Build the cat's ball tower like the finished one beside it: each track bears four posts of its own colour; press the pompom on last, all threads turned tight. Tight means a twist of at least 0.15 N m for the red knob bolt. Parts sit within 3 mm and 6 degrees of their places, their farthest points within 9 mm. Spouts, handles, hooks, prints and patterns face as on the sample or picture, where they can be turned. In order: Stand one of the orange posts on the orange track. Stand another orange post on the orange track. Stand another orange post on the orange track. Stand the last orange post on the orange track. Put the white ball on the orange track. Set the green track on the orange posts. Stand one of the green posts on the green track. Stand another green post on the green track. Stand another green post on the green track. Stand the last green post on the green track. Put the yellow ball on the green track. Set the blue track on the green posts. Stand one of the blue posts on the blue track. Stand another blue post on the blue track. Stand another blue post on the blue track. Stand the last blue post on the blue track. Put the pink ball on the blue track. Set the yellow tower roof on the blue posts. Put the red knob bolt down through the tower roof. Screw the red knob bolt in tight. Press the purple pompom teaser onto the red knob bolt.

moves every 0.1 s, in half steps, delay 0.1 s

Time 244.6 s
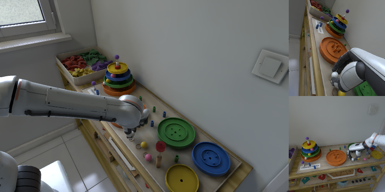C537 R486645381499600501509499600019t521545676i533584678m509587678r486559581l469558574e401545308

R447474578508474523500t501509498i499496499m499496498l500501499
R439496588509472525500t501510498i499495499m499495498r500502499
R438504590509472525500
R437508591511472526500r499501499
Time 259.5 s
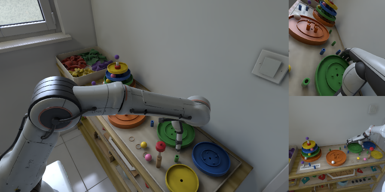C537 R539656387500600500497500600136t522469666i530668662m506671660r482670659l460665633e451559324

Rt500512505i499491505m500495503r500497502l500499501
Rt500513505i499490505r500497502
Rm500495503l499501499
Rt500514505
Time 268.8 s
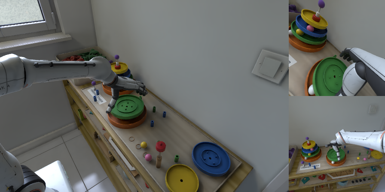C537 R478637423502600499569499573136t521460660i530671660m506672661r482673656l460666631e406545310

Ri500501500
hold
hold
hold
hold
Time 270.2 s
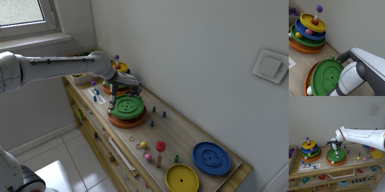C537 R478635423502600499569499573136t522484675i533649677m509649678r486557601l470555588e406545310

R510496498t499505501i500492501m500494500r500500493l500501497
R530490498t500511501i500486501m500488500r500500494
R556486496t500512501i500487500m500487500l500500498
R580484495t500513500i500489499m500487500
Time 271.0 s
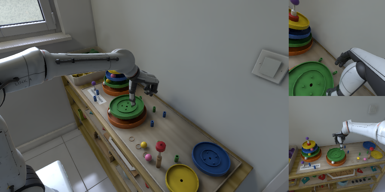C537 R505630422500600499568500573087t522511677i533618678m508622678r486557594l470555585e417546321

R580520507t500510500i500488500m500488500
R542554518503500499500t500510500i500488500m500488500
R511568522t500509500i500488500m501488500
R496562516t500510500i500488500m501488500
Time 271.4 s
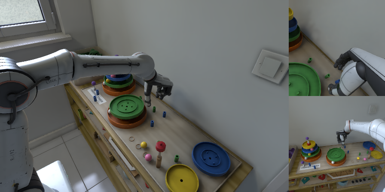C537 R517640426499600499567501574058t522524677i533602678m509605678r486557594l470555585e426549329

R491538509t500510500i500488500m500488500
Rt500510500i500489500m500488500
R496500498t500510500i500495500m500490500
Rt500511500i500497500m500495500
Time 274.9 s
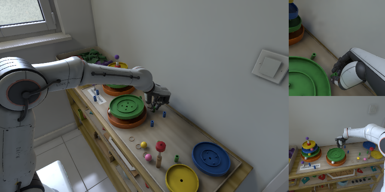C537 R516652428500600500568500574008t522550677i534580678m509580679r486557594l470555585e428551332

Rt501511497i499497498m500496497r500501497l500501497
Rt501514496i499496498m500494497r500500496l501501496
Rr500500496
Ri499494498r500500496l501501496
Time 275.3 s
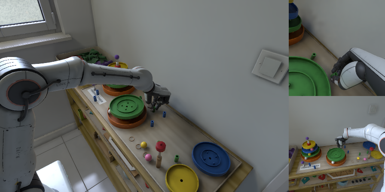C537 R516652428500600500568500574005t522552676i534579678m509579678r486558591l470556582e429551332

Rr500500496
Rr500501496l501501497
Rr500501496l500501497
hold
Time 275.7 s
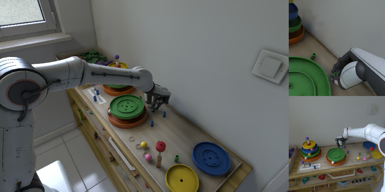C537 R516652428500600500568500574005t522552676i534579678m509579678r486558586l470557578e429551332

R499486497r499501496l500501497
R499464497
R497436496r500501497l500501497
R493414496500496500500
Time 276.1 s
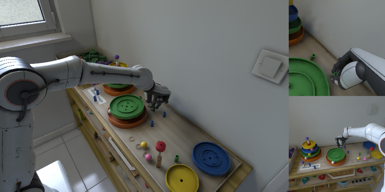C537 R516647427500600500568500574005t522552676i534579678m509579678r486559581l469559574e427550330

R481410492500488500500t501512496m499493497r500502498
R460420485500476500500t501514496i498493498r499502499
R437440478500466500500t501515495i498492497m499492496
R419464470499462502500t501516495
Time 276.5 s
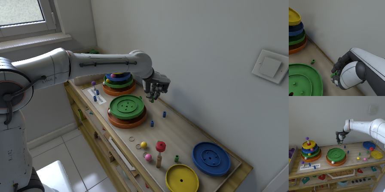C537 R510629426501600500558499582005t522553676i534579678m509579678r486560579l469560572e420547323

R411488466499462502500
R409496467499462502500
R411502468499464502500
R411510468498464504500
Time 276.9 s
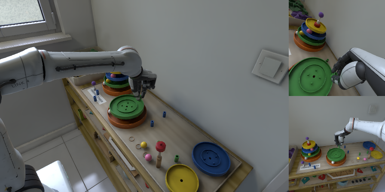C537 R494626420502600500536499593004t522553676i534578678m509579678r486561579l469560572e412545316

R427522472498470504500
R455534483500480504500
R481532492500490504500
R495518497
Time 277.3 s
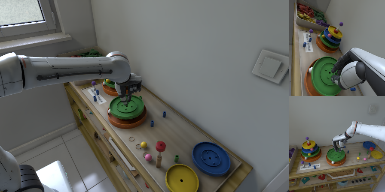C537 R479631415501600501515499599004t522553676i534578678m509579678r486561579l469560572e406545310

R499504497t500510497i499494498m500495498
hold
hold
R500506500
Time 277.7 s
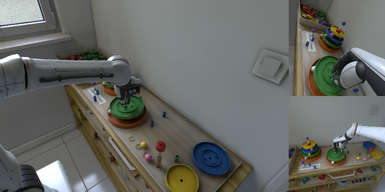C537 R478633414500600500514500599005t522552676i534578678m509579678r486561579l469560572e407545311

R501512503
R499514502
R501514498
R500516496
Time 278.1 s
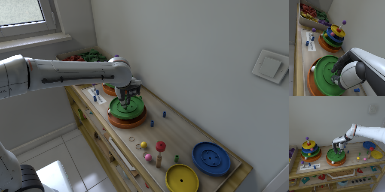C537 R478635415500600500514500599005t522552676i534578678m509579678r486561579l469560572e407545311

R500516496
R499518497t501513496i498494498m500493498
R499518497t501514495i498493497m499493497
R499516497t501516495i498492497m499492497
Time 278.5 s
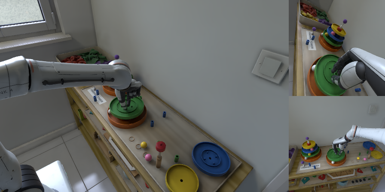C537 R479637415500600501514499599004t522553676i534578678m509579678r486561579l469560572e408545312

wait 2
R499508497t501508498i499496499m500496499
R498504499t500500499i499500500m500500499
R498500499t500499500i500501500m500501500
R498494499t500499500i500502500m500502500
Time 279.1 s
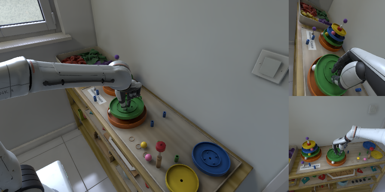C537 R479638415500600500514500599006t522551676i534579678m508579677r486561579l469560572e408545312

R498474499t500499500i500502500m500502500
R500454496t500498500i500502500m500503500
R514442478t500494500i500506500m500507500r500500504l501498504
R531444460t500496500i500506500r500498505l500498504
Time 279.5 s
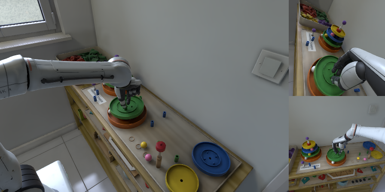C537 R478633415500600500514500599010t522550676i534581678m508581678r486561579l469560572e407545311

R549472442500498500500r500497510l501497508
R560506430l500499505
R566528424r500500505l500500504
R565534421497498501500r500500503l501500502
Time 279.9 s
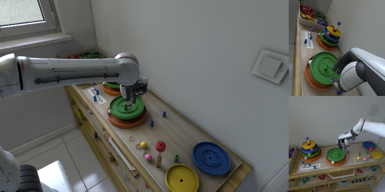C537 R490627402500600501513499599020t521546676i534587678m508588678r486557590l469556580e407545310

R564534423r500500503l501500502
R563534425l501500502
R561534424l500500502
R561534424l500499502
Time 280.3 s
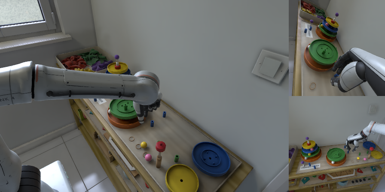C537 R502634387500600501512499599020t522546676i534587678m508588678r486558593l470556583e411545312

R559532427498498499500
R556532434
R540530451l501500500
R526526469
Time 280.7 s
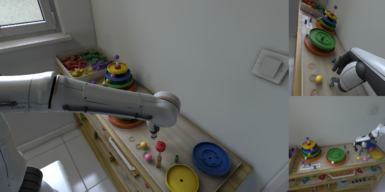C537 R516642371500600501511499599020t522546676i534587678m508588678r486558593l469555585e422546313

R513514484
R503504495
hold
hold
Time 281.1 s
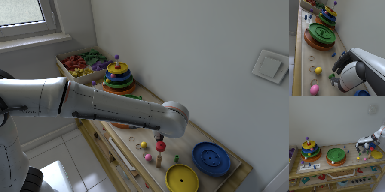C537 R518645367500600500511500599020t522546676i534587678m508588678r486558593l470556584e424547313

hold
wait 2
R497498501
hold
hold
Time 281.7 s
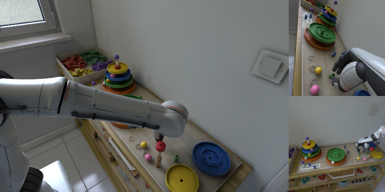C537 R518645368500600500511500599020t522546676i534587678m508588678r486558593l470556584e424547314

hold
R502516501
R503530504
R501534503
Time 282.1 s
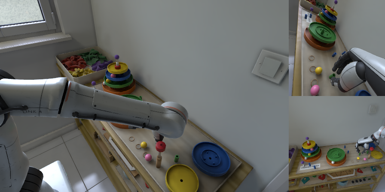C537 R518648368500600500511500599020t522546676i534587678m508588678r486558593l470556584e426547314

R499526502
R498514499
hold
hold
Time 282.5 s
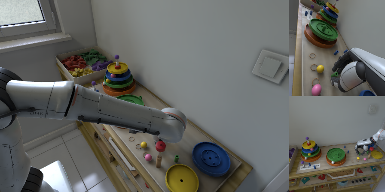C537 R518652368500600500511500599020t522546676i534587678m508588678r486558593l470556584e427547314

hold
Rt500501500i500497500m501497500
Rt500503500i500495500m501495500
Ri500495500m500495500
Rt500503501i500495500m500495500
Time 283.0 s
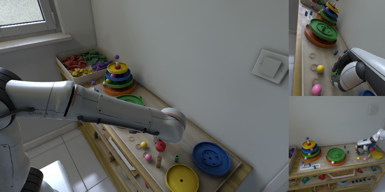C537 R518652368500600500511500599013t522548676i534582678m509583678r486558593l470556584e427547314

Rt500503501i500495500m500495500
Rt500504500i500495500m500495500
Rt500501500i500495500m500499500
Rt500505499i499499500m500498499
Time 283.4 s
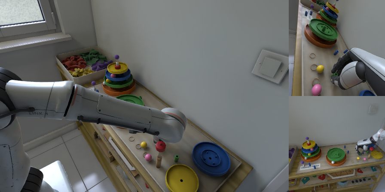C537 R518652368500600500511500599008t522549677i534577678m509579679r486558593l470556584e427547314

Rt500512496i499497498m499495497r500500498l500500498
Rt501515496i498496498m499493497r500500496l501500496
Rt501513496i499495498r500500496l501501496
Ri499493498m500493497r500500496l501501496
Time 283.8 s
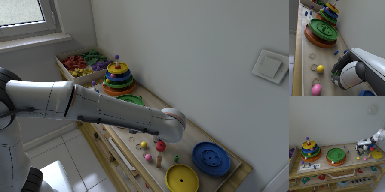C537 R518652368500600500511500599005t522552677i534578678m509579678r486557590l470556581e427547314

Rr500500496l501501496
Rr500501496
Rr500501496l500501497
R500494500
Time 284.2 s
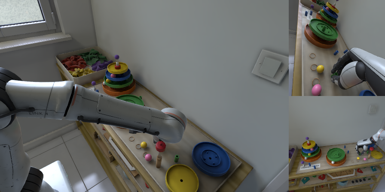C537 R518652368500600500511500599004t522552677i534577678m509579678r486558585l470557576e427547314

R500476500r500501496l500501497
R495456504
R482440525r499501497l500501498
R468438547
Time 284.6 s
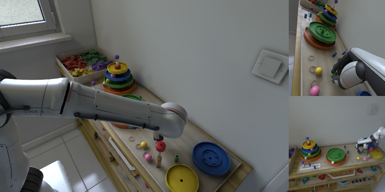C537 R518646369500600500511500599004t522552677i534576678m509579678r486559581l470558574e425547314

R457446568t501513496m499492496r499502499l500501499
R449458579500502500500t501512497m499493497r500502499
R446468584t501514496i498493497m500492496
R444470583t501515495m500491496
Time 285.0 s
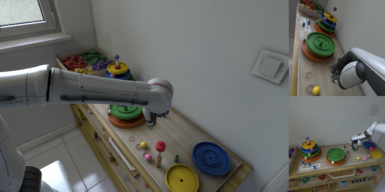C537 R507635387500600499512501599004t522552677i534576678m509579678r486561580l469560572e416545314

R445470586t501517494i497492497
R446470584
R446472584m499490496
R446474584504502502500
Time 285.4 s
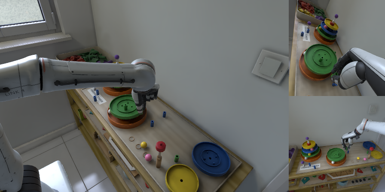C537 R495628406500600499512501599004t522553676i533577678m509579678r486561580l469560572e413545315

R449490579
R453506570
R474526540503500499500
R490538515
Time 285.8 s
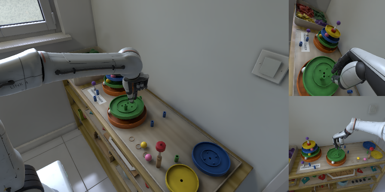C537 R486629420500600499513501599004t522553676i533577678m508579678r486561580l469560572e413545317

R498530499
Rt500513496i499492497m500492496
Rt500515495m500491495
R501498498t500511497i498494498m500493497
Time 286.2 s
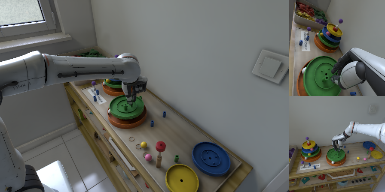C537 R486633420500600500513500599004t522553676i534576678m509579678r486561580l469560572e414545317

Rm500493497
hold
R501498498
hold
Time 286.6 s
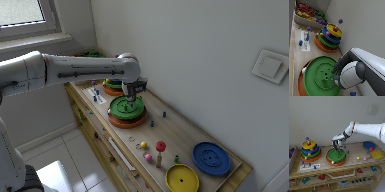C537 R486633420500600500513500599005t521552677i533577678m509579678r486561580l469560572e414545317

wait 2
R500504500
R499510502
R499514502
R498514499
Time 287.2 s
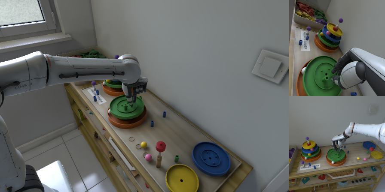C537 R486635421500600500513500599005t521552677i533577678m509579678r486561580l469560572e414546318

R499514497
R500516496
R500518496t500514495i499493497m500492496
R499516497t501515495
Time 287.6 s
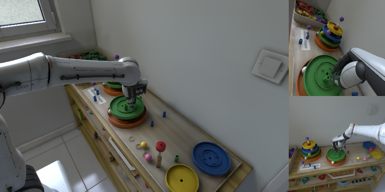C537 R486638421500600500513500599004t521552677i533576678m509579678r486561580l469560572e415546318

R499514497t501517494i498492497m499491496
Ri498493497
hold
hold
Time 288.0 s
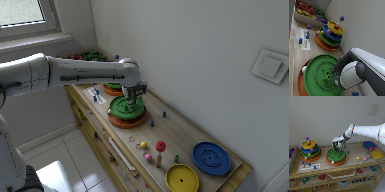C537 R486638421500600500513500599004t521552676i534576677m508579678r486561580l469560572e415546318

R499506497t500509498i499497499m500496498
R499504497t500500501i500500501m500499500
R501500498t500499500i500501500m500501500
R502494496t500499500i500501500m500502500
R502474496t500499499i500502499m500502500
R503452504500498500500t500498500i500502500m500503500
